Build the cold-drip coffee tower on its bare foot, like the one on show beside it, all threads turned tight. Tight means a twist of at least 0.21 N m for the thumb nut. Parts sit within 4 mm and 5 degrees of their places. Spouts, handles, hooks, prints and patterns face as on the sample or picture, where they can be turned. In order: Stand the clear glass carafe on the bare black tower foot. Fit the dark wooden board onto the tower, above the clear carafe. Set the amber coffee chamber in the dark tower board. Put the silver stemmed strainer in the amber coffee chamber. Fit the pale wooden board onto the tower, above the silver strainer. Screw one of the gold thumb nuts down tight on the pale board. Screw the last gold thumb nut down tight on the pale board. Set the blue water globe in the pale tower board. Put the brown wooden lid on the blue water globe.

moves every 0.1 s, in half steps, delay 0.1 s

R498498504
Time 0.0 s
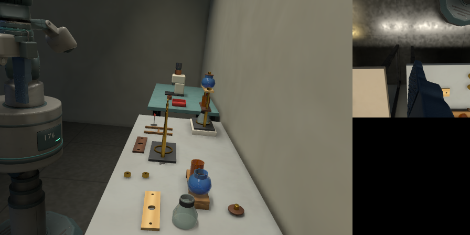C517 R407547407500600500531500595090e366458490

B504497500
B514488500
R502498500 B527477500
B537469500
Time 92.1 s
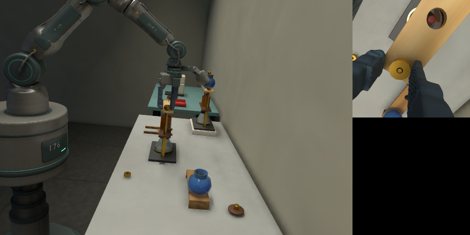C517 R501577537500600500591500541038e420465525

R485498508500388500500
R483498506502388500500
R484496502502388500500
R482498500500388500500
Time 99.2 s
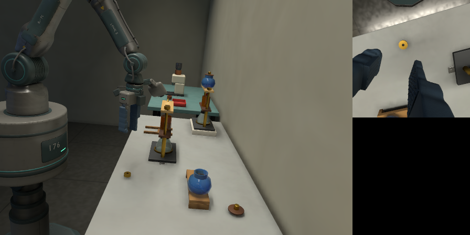C517 R464592496500600500552499586042e405454506

R487554494500460500500
R492556497500460500500
R496554500500460500500
R498554500500460500500
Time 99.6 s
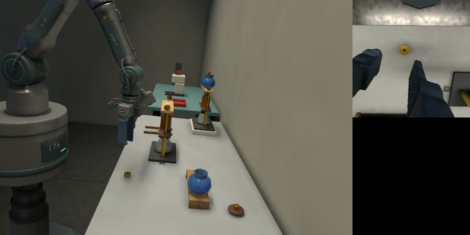C517 R462604495500600501526499597042e412459504

R498554500500462500500
R498556500500462500500
R498556500500460500500
R498558500500464498500
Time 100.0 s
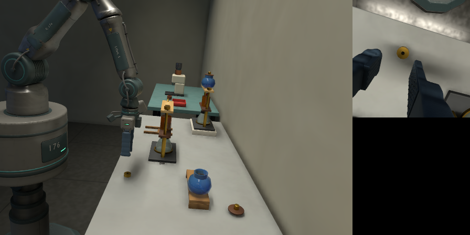C517 R462615495500600500498500600042e420466503

R498556500500470498500
R496548500500480500500
R498536500500490500500
R498520502
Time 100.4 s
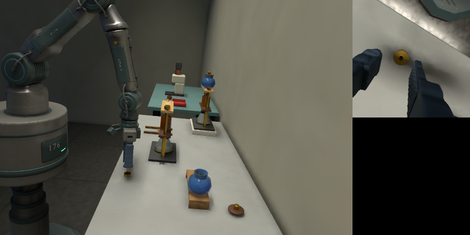C517 R462627495500600500476499597042e429474501

hold
R498498500
hold
hold
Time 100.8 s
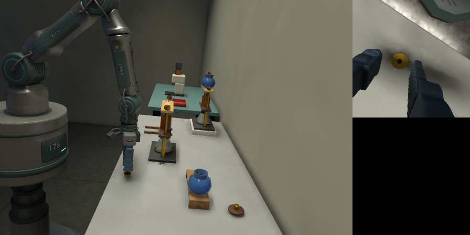C517 R462630495500600500475500597042e430476501

hold
hold
R500498500
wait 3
R500514500
R502530498
